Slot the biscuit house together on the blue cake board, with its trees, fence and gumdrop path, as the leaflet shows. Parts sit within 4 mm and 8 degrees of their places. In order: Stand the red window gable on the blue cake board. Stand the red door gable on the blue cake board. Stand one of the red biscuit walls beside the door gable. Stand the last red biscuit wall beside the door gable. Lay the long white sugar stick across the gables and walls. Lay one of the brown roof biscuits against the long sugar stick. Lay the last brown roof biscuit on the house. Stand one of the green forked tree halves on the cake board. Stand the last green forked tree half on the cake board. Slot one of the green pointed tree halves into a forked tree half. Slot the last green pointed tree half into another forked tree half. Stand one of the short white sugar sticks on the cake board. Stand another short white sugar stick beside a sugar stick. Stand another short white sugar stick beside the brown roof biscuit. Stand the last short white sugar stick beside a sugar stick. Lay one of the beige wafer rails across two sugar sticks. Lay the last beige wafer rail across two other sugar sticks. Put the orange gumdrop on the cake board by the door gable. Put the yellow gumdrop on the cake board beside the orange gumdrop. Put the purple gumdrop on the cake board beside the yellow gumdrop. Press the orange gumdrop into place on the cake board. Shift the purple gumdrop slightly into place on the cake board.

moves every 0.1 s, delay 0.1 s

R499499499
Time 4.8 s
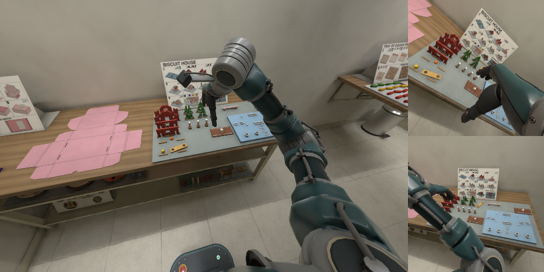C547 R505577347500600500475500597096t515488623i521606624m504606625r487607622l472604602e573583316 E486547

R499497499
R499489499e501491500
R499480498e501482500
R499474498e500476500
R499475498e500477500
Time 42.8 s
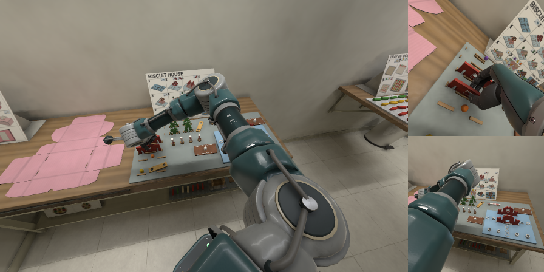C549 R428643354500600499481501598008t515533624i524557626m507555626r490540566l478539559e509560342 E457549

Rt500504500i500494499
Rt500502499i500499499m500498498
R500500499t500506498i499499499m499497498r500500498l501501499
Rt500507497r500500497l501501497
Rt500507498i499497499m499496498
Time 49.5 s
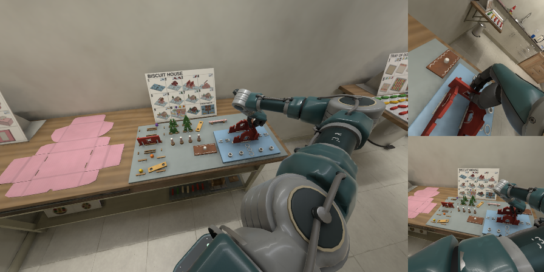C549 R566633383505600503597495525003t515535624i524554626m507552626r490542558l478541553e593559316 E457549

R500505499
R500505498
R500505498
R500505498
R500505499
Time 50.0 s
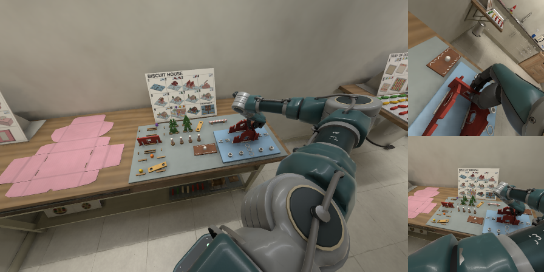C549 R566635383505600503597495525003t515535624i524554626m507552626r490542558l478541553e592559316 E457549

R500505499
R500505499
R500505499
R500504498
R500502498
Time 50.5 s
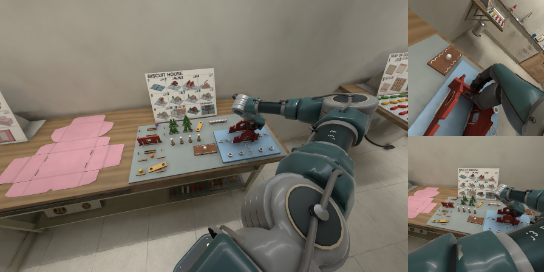C549 R567638383505600503597495525003t515535624i524554626m507552626r490542558l478541553e591559317 E457549

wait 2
R500499499t500503499i500498499m500498499
R500498499t500501500i500499500m500499500
Rt500499500i500501500m500501500
Rt500499500i500502500m500502500
Rt500498500i500503500m500503500
Rt500497500i500503500m500503500
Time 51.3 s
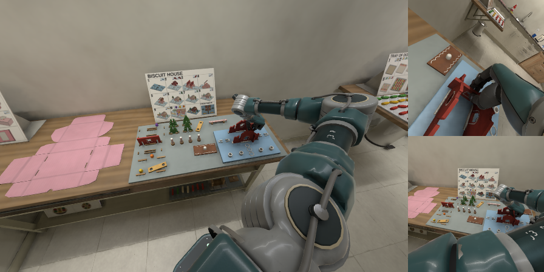C549 R567639383505600503597495525006t516533624i524555626m507554626r490542558l478541553e591559317 E457549

Rt500493500i500509500m500510500r500500502l500499502
Rt500495500m500509499r500499504l500499504
Rt500499500
Rt500503500i500501500m500501500r500500504l501499504
R500494498t500497500i500505500m499505500r500501503l501499503
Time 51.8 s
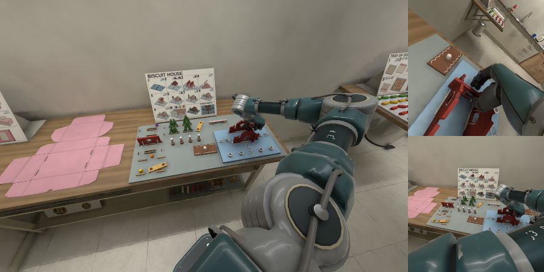C549 R567639383505600503597495525021t515528624i524564626m507564625r490541562l478540556e591559317 E457549

R500487498t500495500i500506500m499506500r500500502l501499503
R499479498i500505500r500500502
R499474498
R491472497500497500500r500499501
R478473497499494499500
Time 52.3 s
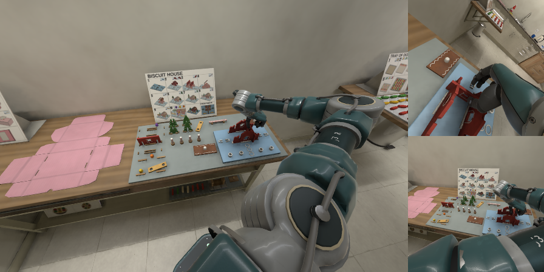C549 R566631383505600503597495525031t515524624i524570626m506570625r490541565l479539560e593559315 E457549

R461479496499489498500
R449489495498486498500
R444497494497483498500
R442502494497483497500
R442503494498483497500
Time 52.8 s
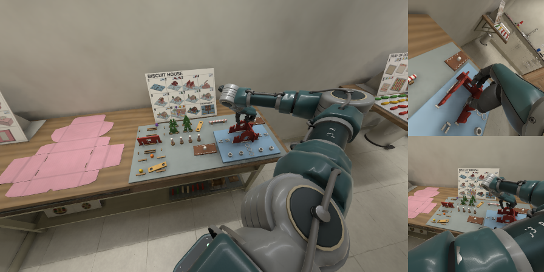C549 R548623381507600502590493544031t515524624i524570626m506570625r490540566l479539560e587557321 E457549

R442504494498483498500
R443504494498483498500e464493523
R443504493497483498500e462492523
R442503493498483498500e458494522
R442504493497483498500e459495519
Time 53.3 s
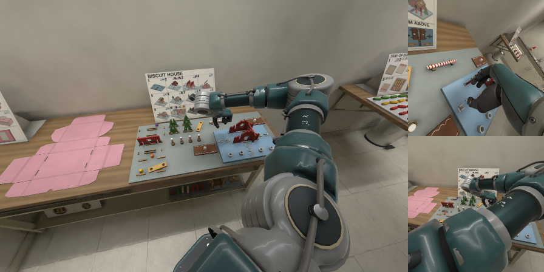C549 R517626378512599500571492570031t515524624i524570626m506570625r490540566l479539560e566554336 E457549

R443504494498483497500
R443503494498483497500
R443504493498483498500
R443504493497483498500
R443504493497483498500e456498507
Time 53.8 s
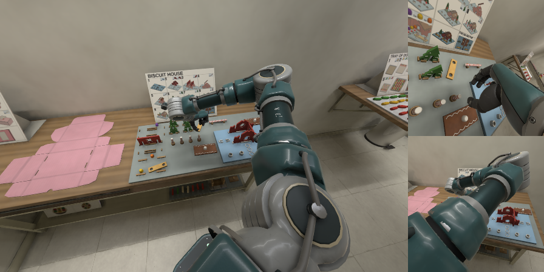C549 R491628375516599500549492587031t515524624i524570626m506570625r490540566l479539560e548552342 E457549

R442504493498483498500
R443503493498483498500
R443504493498483498500
R444504493498483498500
R443504493498483498500e456502495
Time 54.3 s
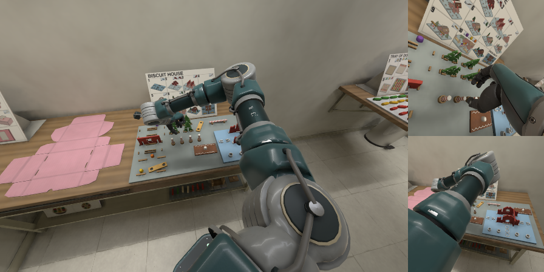C549 R463631372521598500521495598031t515524624i524570626m506570625r490540566l479539560e526553344 E457549

R443503493498483498500e457503493
R445503494498483498500e458505491
R450504494498485498500e463507490
R457505494499487498500e466507489
R467506495499490499500e473507490
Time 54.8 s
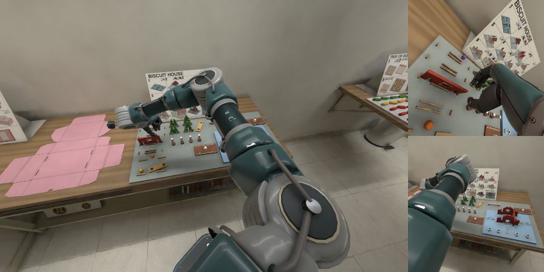C549 R436633369525597503493499600031t515524624i524570626m506570625r490540566l479539560e504555340 E457549

R477509496500493500500
R487506498500496500500
hold
R499500499
hold
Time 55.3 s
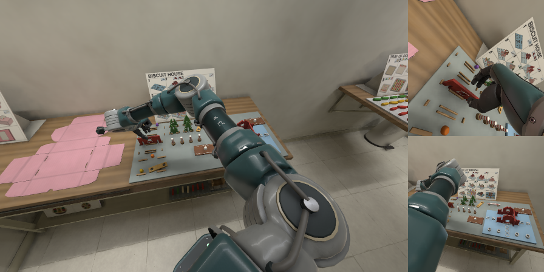C549 R425636368526596504482501598031t515524624i524570626m506570625r490540566l479539560e496558337 E457549

hold
R501504499t500503500i500496500m500497500
R502510499t500505500i500494500m500495500
R502514499i500494500
R501513499t500504500i500494500m500495500
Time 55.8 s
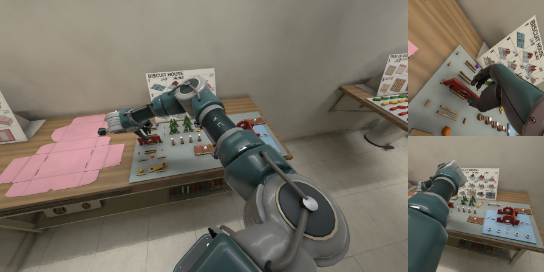C549 R425640368526596504482501598022t515528624i524564626m506566625r490540566l479539560e495560337 E457549

R500510499t500504500i500494500m500495500
R500506499i500494500m500495500
Rt499504500i500493499m500495500
Rt499504500i500493499m500495500
R500499498t500504500i500494500m500495500
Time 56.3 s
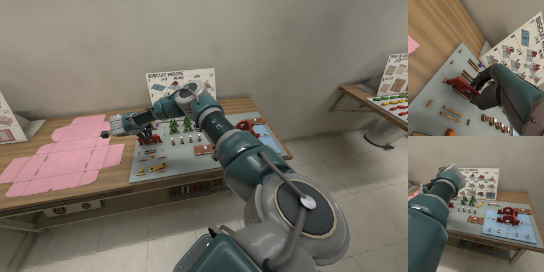C549 R425643369526597504482500598009t515533624i524555625m506559625r490540566l479539560e495562337 E457549

Rt500504500i500495500m500495500
Rt500499500i499500500m500495500
Rt500499500i499501499m500495500
Rt501506499i499496499m500499499
R500500499t501510498i499494499r500500497l500500497
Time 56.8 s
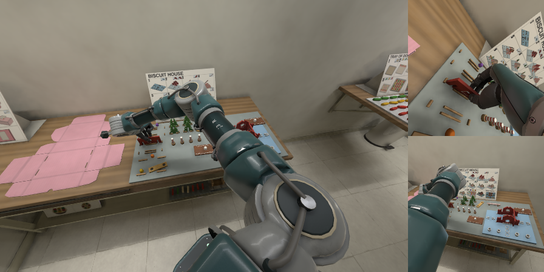C549 R425643368526597504482500598005t515533625i524553625m506553626r490540566l479539560e495562337 E457549

Rl501500497
R500496498i499494498m500497499r500500497
R500489498r500500497l501501497
R501479499
R502471499i498494498m500498499r500501497e506483503
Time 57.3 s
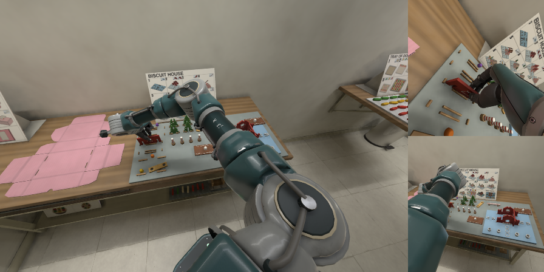C549 R425639368526597504482500598003t515535625i525552626m506554626r490540561l479540555e496560337 E457549

R511466499500504500500l500501498
R525466501500509500500
R539471502500514500500
R548479503500518500500m500497498r500501499
R551487503499519500500e532490508
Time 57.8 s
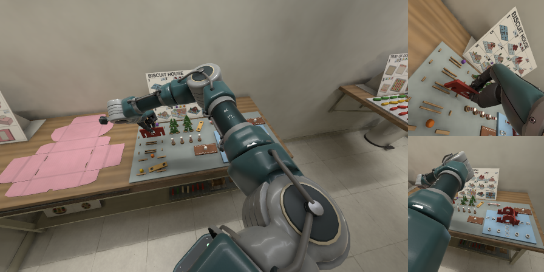C549 R437625369526597501495500600003t515535625i524552626m506554626r490541559l479541553e504552340 E457549

R553492504499520500500
R553495503500520499500
R553496503500520499500
R553497503500520499500
R553496504500520499500e536498501
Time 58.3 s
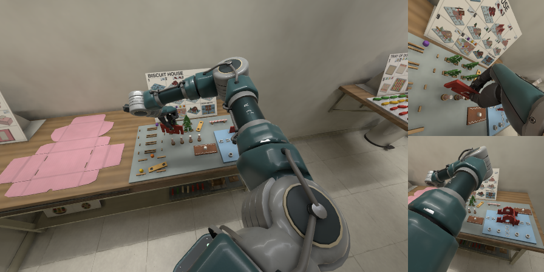C549 R462622372524597493529500596003t515535625i524552626m507554625r490541559l479541553e521549344 E457549

R553496503500519499500
R553496503499519499500t502508498
R553496503499520500500
R553496504500520500500
R553496503500519499500e535500494
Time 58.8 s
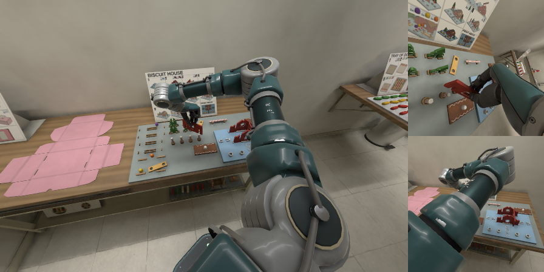C549 R491619374520597484562500578003t515535625i524552626m507554625r490541559l479541553e544549343 E457549

R553496503500519499500
R553495503500520499500
R554496503500520500500
R554496503500519500500
R553496503500519499500
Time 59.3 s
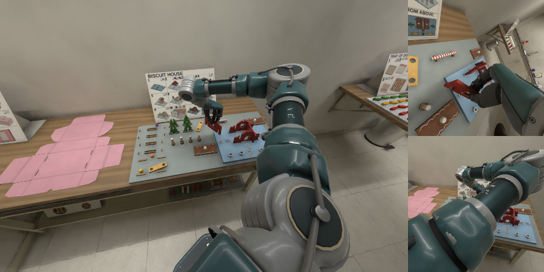C549 R518618376514597478584500553003t515535625i524552626m507554625r490541559l479541553e562551338 E457549

R552496503500519499500t503508498i498494498
R550496503500518499500
R546497502500517500500
R539498501500514500500
R530501500500511499500
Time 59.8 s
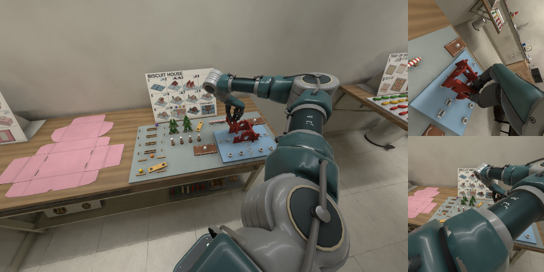C549 R539617378507596475596500528003t515535625i524552626m507554625r490541559l479541553e573554332 E457549

R520504500500507499500m500498500
R511505500500504499500
hold
hold
hold
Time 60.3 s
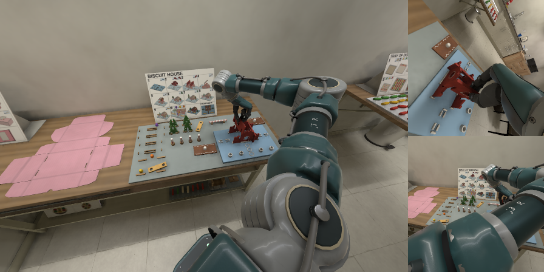C549 R547619379506596474598499519003t515535625i524552626m507554626r490541559l479541553e577555330 E457549

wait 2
R500500498501503499500
R501501498501505498500
R502501498501506497500
R502501498501506496500
R501502498
